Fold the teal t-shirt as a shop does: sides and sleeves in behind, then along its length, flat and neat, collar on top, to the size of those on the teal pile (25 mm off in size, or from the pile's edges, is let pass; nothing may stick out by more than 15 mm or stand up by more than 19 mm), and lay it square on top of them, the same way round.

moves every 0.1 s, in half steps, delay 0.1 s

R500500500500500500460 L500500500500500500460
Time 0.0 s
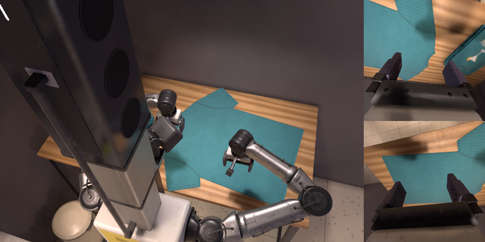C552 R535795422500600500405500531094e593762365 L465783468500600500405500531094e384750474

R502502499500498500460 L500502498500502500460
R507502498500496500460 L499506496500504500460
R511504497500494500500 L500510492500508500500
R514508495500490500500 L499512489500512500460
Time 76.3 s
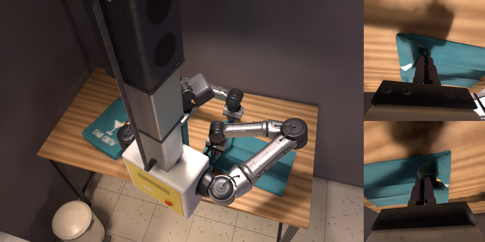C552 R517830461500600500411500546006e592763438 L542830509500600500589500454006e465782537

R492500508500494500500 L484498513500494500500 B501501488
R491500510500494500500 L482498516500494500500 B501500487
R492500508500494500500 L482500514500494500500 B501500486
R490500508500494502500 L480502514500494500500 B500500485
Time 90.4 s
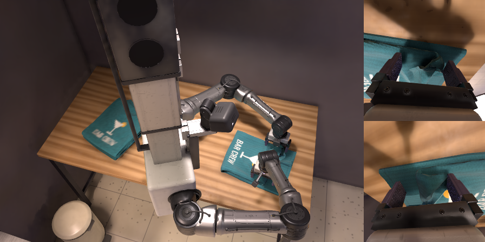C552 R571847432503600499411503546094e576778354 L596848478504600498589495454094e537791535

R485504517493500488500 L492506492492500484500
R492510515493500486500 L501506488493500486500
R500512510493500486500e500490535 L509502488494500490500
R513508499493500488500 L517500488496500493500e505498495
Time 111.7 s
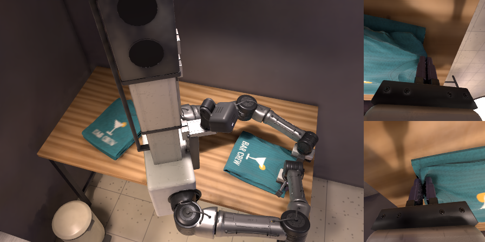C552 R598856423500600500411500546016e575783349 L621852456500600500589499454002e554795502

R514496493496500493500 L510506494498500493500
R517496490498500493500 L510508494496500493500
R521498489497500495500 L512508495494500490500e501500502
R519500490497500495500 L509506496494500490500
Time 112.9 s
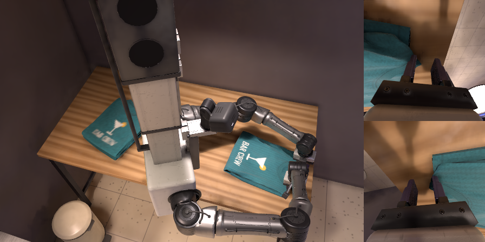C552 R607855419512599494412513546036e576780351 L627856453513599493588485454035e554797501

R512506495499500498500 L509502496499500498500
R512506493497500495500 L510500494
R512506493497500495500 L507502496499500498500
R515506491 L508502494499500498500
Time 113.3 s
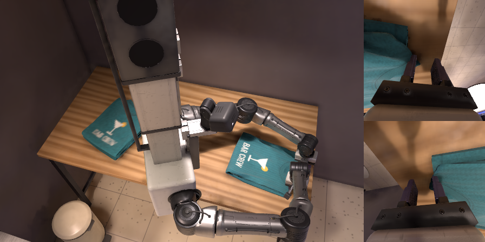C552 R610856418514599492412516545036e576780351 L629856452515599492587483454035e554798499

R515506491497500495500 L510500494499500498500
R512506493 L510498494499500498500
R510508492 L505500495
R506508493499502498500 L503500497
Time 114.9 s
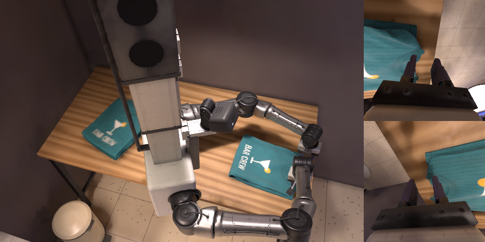C552 R608839417512599494412513546035e574771346 L628839456512599494588487454035e554789504

R461474515503500505500 L467474527
R459476517501500504500 L467476527501500504500e486482542
R456476518501500504500 L462478528503500505500e486478540
R458478520503500505500 L462478530503500505500
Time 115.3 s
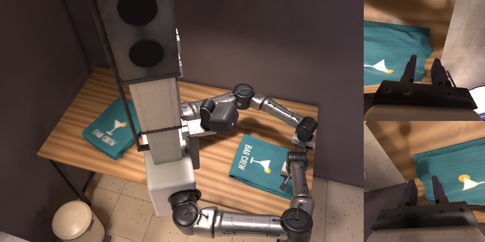C552 R598833420508600495412509546035e574768346 L620832461508600496588491454035e551785513

R456480520503500505500 L460478529503500505500
R452482519501500504500 L458482529503500505500
R452482521501500504500e499484512 L456482528501500504500
R451484523503500505500e499482514 L453484532501500504500
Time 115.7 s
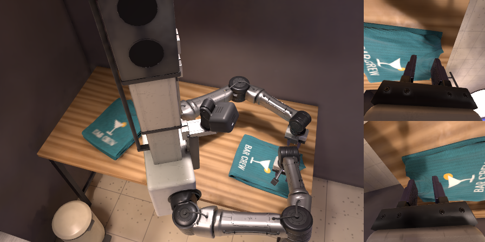C552 R587827425504600497412505546035e574764348 L610827468505600498589495454035e545781525

R449486524 L453486532501500504500
R446490526501500502500 L451488531501500504500
R448492526501500504500 L451492531503500505500
R454494526 L456496528
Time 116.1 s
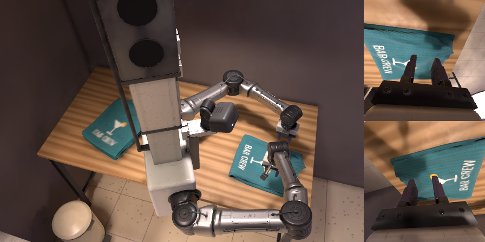C552 R577825430503600498411503546035e573762350 L600824474503600499589497454035e541780532

R460496521501500502500 L462498521
R472498514 L471498516500500502500
R482500508 L481500510
R493500504
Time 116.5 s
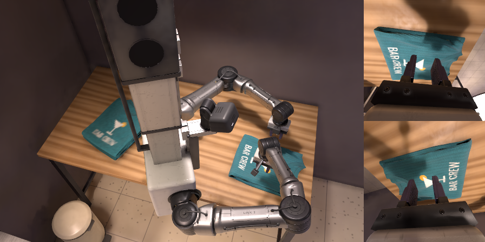C552 R568824434501600499411501546035e574761355 L592824479501600500589499454035e535780539

hold
hold
hold
R496500501500500498523 L496500501500500500523
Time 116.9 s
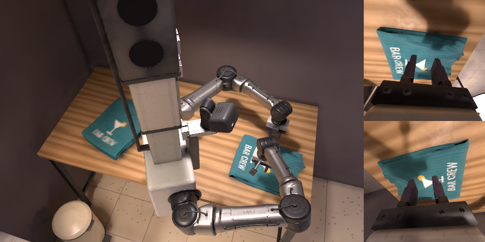C552 R567824435501600499411501546035e574761355 L591824480501600500589499454035e534780540

R491500504499500496500 L491500504499500498500
R486500507496498493500 L484500508496498493500
R479500511494498490500 L477500511495498488500e472500530
R469502515493500486500 L469500515494500484500e461500540
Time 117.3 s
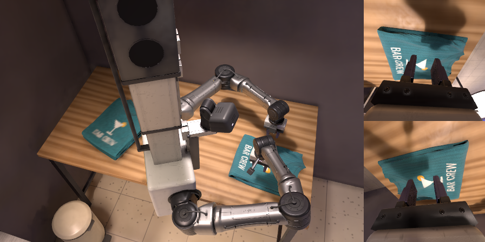C552 R565824436505600497411505546044e574760357 L588824481505600498589495455039e532781542

R463502516490500481500 L463500518490500481500e454502546
R461502517489498479500 L458504520488498481500
R458504520489498479500 L455504522489498479500
R458506518489498479500e485472570 L456506520489498479500
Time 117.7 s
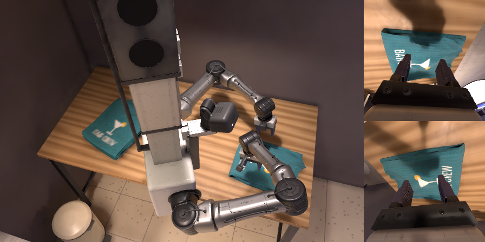C552 R557824439519598490413521544058e572755368 L580824485519598491587479456058e522781552

R458506518489498479500 L456508518489498479500
R458510518489498479500 L458510520489498479500
R458514518489498479500 L458514520489500479500
R458516518489498479500 L458516518489500479500
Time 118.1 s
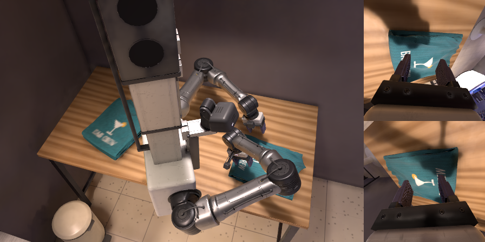C552 R547826443535592483417539540058e568750384 L570826489536592483583461460058e507784561

R460518519491498477500 L458520518489498479500
R465524516489498477500 L461524517489498479500
R468530515489498479500 L463528516489498479500
R472536512489498479500 L469534515489498479500
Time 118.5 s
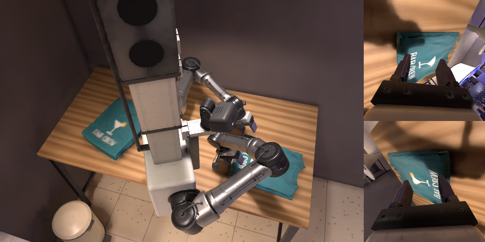C552 R539831447551583477425556535058e561750402 L561831493551583477575444465058e490788568

R479540509489498479500e471534565 L474540512489498479500
R486542507492500484500e484550548 L482544508490500481500
R493544504495500488500e504572524 L489546503493500486500
R500544500496500493500e512572509 L496546499
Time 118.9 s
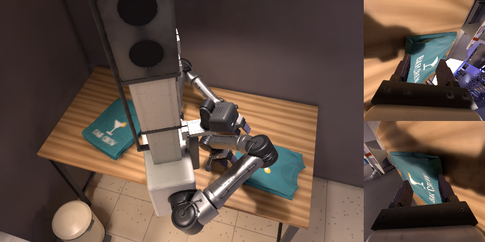C552 R535840449562573472434569531058e555758416 L556840495563573471566431470058e476790570

R503542497e510556502 L502542499499500498500
R505534497e506534500 L507534498
R505526497e502522500 L505528497
R504516499e505512497 L504518499
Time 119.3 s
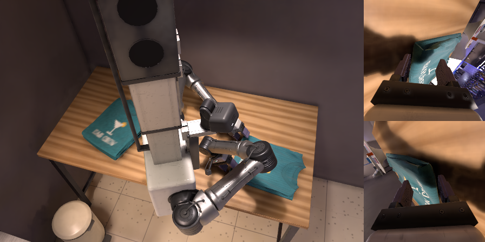C552 R535848448564571470436571529058e557770417 L556848495564571471564429471058e476794570

R502510499 L504512499
R502506499
hold
hold
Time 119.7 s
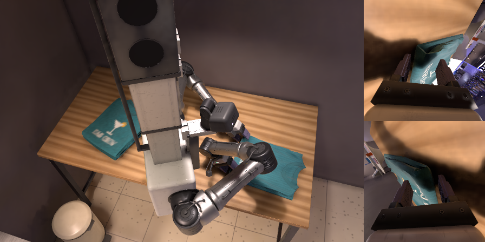C552 R536851448564571470435570529058e557772417 L557850494564571471565430471058e478795569

hold
R500502500 L502502500
R502504499 L502504499
R507504498 L505506497
R509504496 L509506496
R512502495 L511504497
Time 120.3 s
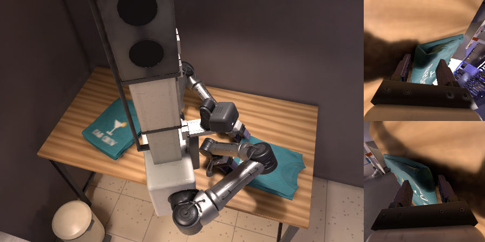C552 R537851448564571471435570530058e558772416 L558851494564571471565430471058e479796569

R512502495 L514502495
R514502493500498498500 L514502493
R516502492 L516502494
R517502490 L516502492
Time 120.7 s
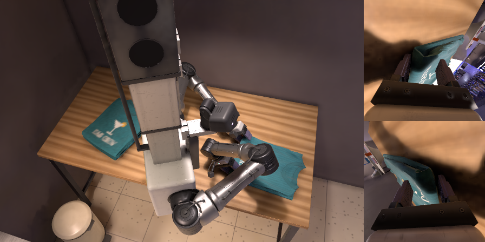C552 R539851447564571472435570529058e559772415 L560852493564571471565430470058e482797568

R517502490 L518500492
R514502493 L514500493
R512502495 L509502496
hold
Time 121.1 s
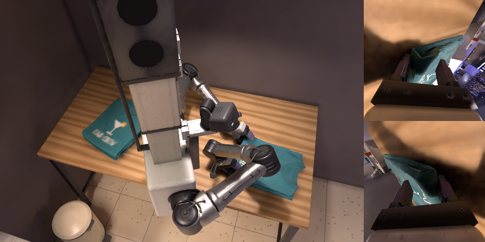C552 R541851446564571471435570529058e560771413 L563852492564571471565430470058e484798568

hold
hold
R502500499 L502500499
L500498498
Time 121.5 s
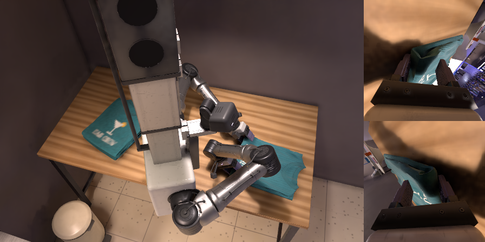C552 R541851446564571471435570529058e560771413 L563852492564571471565430471058e484798567

R498498501500500500500 L496496501502500500500
R493496502501500504500 L491494504503500505500
R488494505504500509500 L490494506504500507500
R488492505507500512500 L488494505505500512500
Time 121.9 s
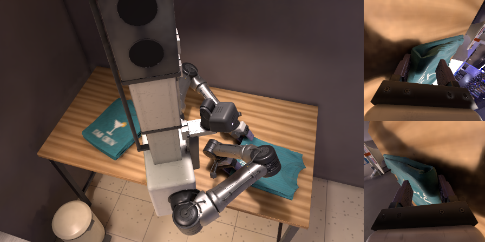C552 R540851446562574472433568530058e561771412 L561851493562574472567432469058e484797568

R488492507509500515500 L486492505507500514500
R486494507508500518500 L486494507508500516500
R486496507510500525500 L486496507509500523500
R488496505514500528500 L486496507512500528500
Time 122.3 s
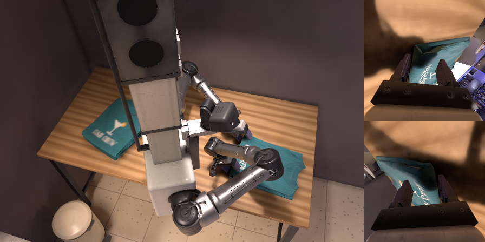C552 R537849448552582476425557534058e563771409 L558849494553581476574442466058e484795568

R491496504516500529500 L488496505514500528500
R491500504513500530500 L488498505514500528500
R491506504512500528500 L489502503514500528500
R493510502511500523500 L491506504512500526500
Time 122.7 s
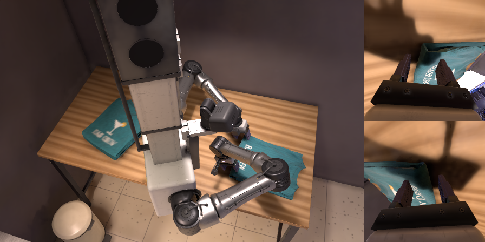C552 R535849449532593485415536539058e568774399 L555849495534593485584463462058e490793567

R496514501510500519500 L495512503509500521500e532496489
R500518500507500514500 L497518503508500516500e527498490
R500520500 L498520501506500510500e518504492
R500520500 L498520500
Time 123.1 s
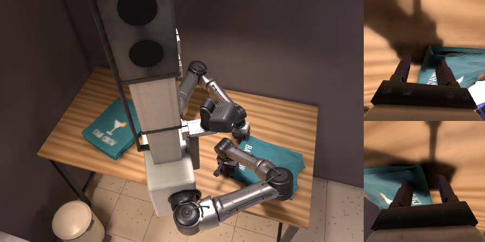C552 R535852449520598491411522540058e571779392 L554852496520598491589478459058e497792565

R500518500 L500518500
R502514499 L502516500
R509508496e501496496 L509512496
R514504493 L515506491
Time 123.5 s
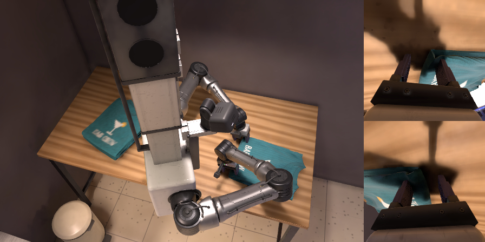C552 R535856449520598491411522540058e571782392 L555856496519598492589479459058e498794564

R516502492 L517502490
R516500492 L516500492
R516500492 L516500494
R516500492 L516500494
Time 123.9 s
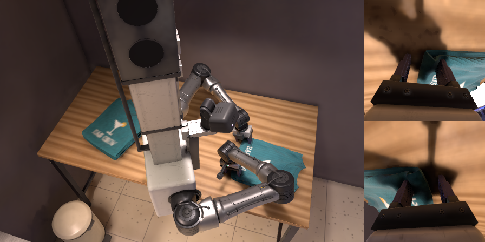C552 R538856447520598491411522540058e572780389 L558856494519598492589479459058e501795563

R514500493 L516500494
R512500495 L512500495
R507500498 L507500496
R504500499 L505500497
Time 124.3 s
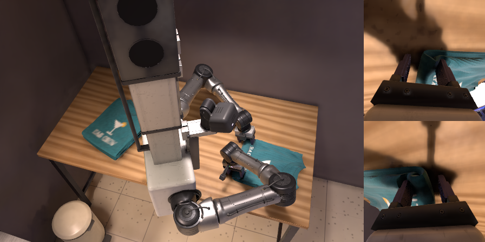C552 R541856446520598491411522540058e573780386 L561856493519598492589479459058e504795561

hold
hold
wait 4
R502500499 L504500499
R505500497501500502500 L507500498
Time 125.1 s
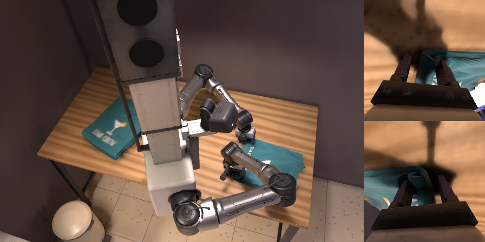C552 R542856446520598491411522540058e573780386 L562856492519598492589479459058e505795561

R509500496 L509500496500500502500
R510500494 L510500494
R510500494 L512500495
R509500496 L511500497
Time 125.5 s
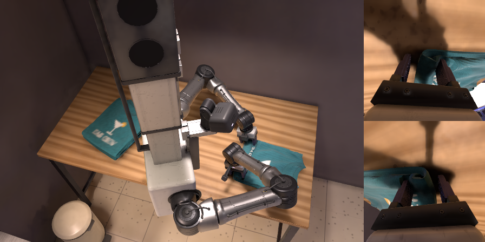C552 R543856445519598492411521540058e573780384 L564856492519598491589479459058e507795560

R511500497 L512500495
R512500495 L510500494
R510500494 L509500496
R505500497 L507500498
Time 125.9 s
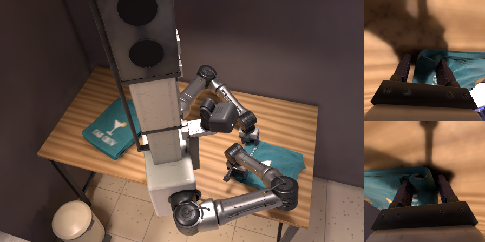C552 R546856444519598492411521540058e574780382 L566856490519598491589479459058e509796559

R502500499
hold
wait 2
R500498500498502500491 L500500500500500498491
L500498500
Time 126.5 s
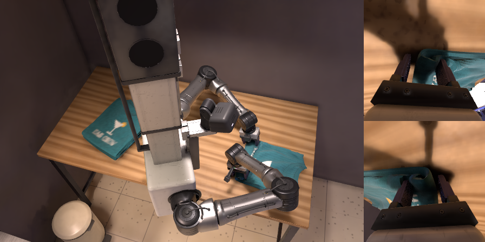C552 R546856443519598492411521540058e574780381 L567856490519598491589479459058e509796558

L500498500499498498500
R500498502500500498500
R500498502499500498491 L500500500499500498500
R498498501499500498491 L498498500499502498491
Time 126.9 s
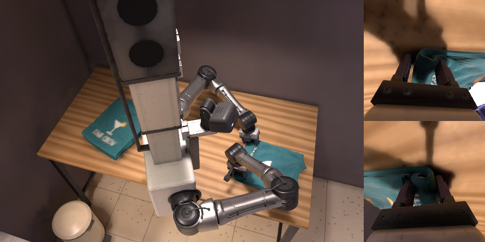C552 R546856444520598491411522541049e574779382 L567856490520597491589478460051e509796559

R498498501499500498491
R498498500499500498491 L500498500499500498491
R500500500500500498491 L500498500
R500500500500500500500 L500498502500500500491
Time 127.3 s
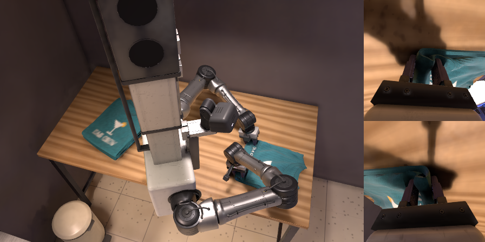C552 R546855444522597490412524541032e574779383 L566855490522597490588476460033e508796559

R500500500500500500491 L500500500
R500500500 L500500500500500500491
R500500500500500500492
L500500500500500500493
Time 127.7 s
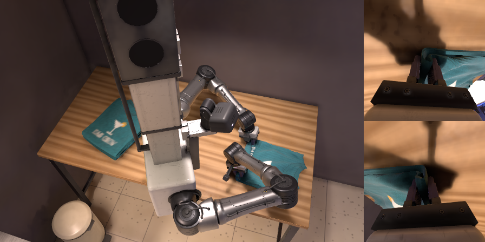C552 R546855444522597490412524541018e573779383 L566855490522597490588476460016e508796559

R500500500500500500495
L500500500500500500495
R500502500500500500496 L500502500
hold
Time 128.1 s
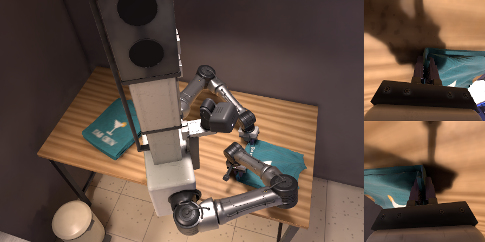C552 R546855444522597490412524541010e573778383 L566855490522597490588476460009e508796559

R498502500498500500497
R499500498 L500500500500500500496
R499496498500500500497 L500498502
R499492496500498500497 L500494502
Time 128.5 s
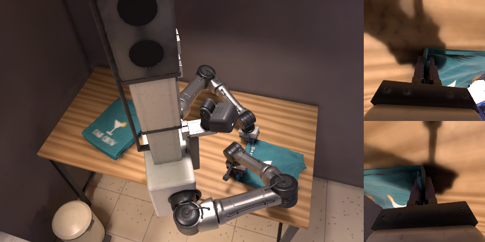C552 R546855444522597490412525541009e573778384 L566855490522597490588475460008e508796559

R499486498 L500486500
R500480500498500500497 L500480500500498498500
R500472500498500500497 L502472500
R500464500499500498497 L502464500
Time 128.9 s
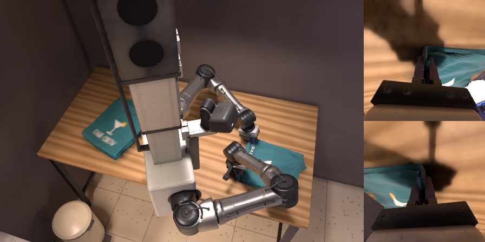C552 R545852443523597489412525540009e573776383 L566852490523597490588475460008e507795560

R502458500499500498497 L500458500499500498500
R502456500499500498497 L500456500
R500454500499500498497e496462499 L502454500499500498500e499474504
R500454500499500498497 L502454499499500498500
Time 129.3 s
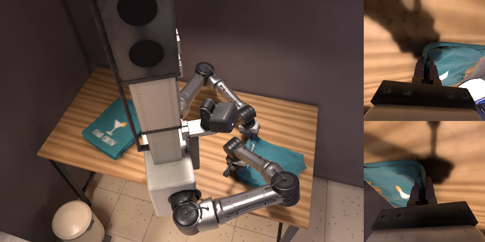C552 R546843444524596489412527539009e573771382 L566843490524596489588473461008e506791561

R502454500499500498497 L502454499499500496500
R502454499499500496497 L504454499
R505454497499500496497 L505454497499500498500
R509454496497502497497 L507454496497500495500
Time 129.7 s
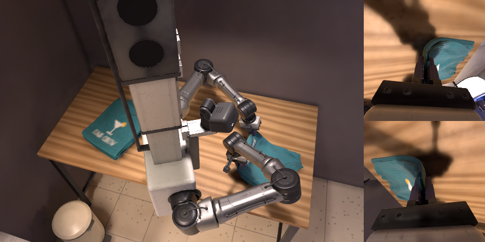C552 R546833443526596488413529539009e572763382 L567833490527596489587471461008e506786561

R509456496497502497497 L509456496
R509454496499500496497 L509454496499500498500
R509454496499500496497 L509454496499500498500
R509456496497500495497 L512454495499500496500
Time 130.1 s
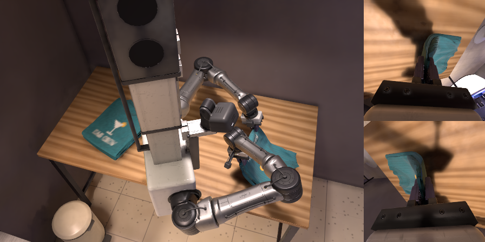C552 R548823443529595487414532539009e571756379 L569823489529595487587468461008e507783561

R511456497497500497497 L512456495499500496500
R512456495499500498497 L512456495499500498497
R512456495499500496497e491466485 L512456495499500498500
R512456495499500496497 L512456495499500496500
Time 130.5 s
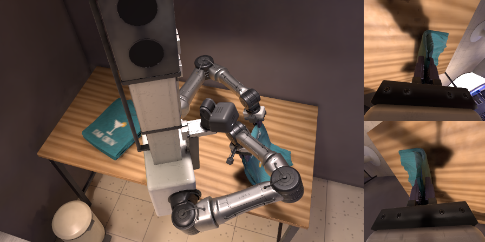C552 R550813442531594485414534539009e570750377 L571813488531594486586466462008e509779560

R512456495499500498497 L514456495497500495500
R514456493499500498497 L514458493e510476492
R516456494497500495497 L514456493499500498500
R516458494497500495497 L516456494499500496500
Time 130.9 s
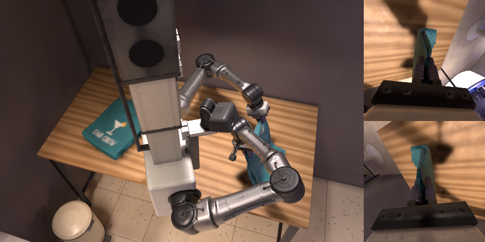C552 R553803440533593485415537538009e568744373 L574803487534593485585463462008e511775559

R516458492499500496497 L516458494499500496500
R518456492499500498497 L516456492
R518458492499500498497 L519458490499500498500
R518458492499500496497 L519460490499500496500
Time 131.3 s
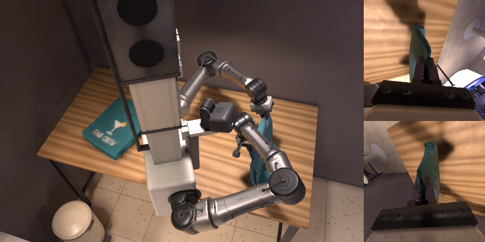C552 R557792439536592483416539538009e565738369 L578792485536592484584461462008e515770556

R518462492499500496497 L518462492499500496500
R516466492499500498497 L516466492499500498497
R514472493499500498497 L514472495499500498500
R512478495499502498497 L509478496499500498500
